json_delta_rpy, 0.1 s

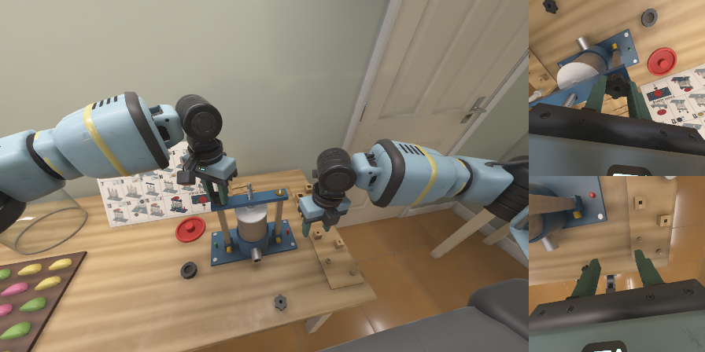R 422 -216 936, 0 0 -100, 6 -100 0, 54. L 511 36 1030, 0 0 -100, 59 81 0, 32. Base. Head -12 40. Camera 177 -18 1364, 75 -16 -64, -21 -98 0

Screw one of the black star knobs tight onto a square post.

{"left": {"position": {"x": -0.3, "y": 0.3, "z": -0.1}, "rotation": {"roll": 0.0, "pitch": -0.2, "yaw": -1.8}, "grip": 0.21}}
